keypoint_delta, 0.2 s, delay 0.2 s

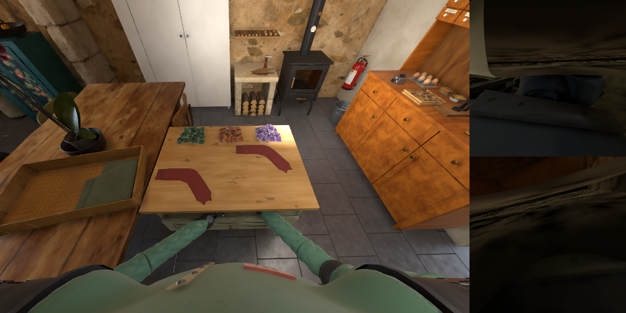R -38 1003 464, -95 9 30, -30 0 -95, 110. L -67 1026 479, 46 34 82, -80 -25 55, 8. Base. Head 0 50. Camera 1609, 0 77 64, 100 0 0

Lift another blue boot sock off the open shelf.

R493500501 L498500498497499502504501497 B500500500
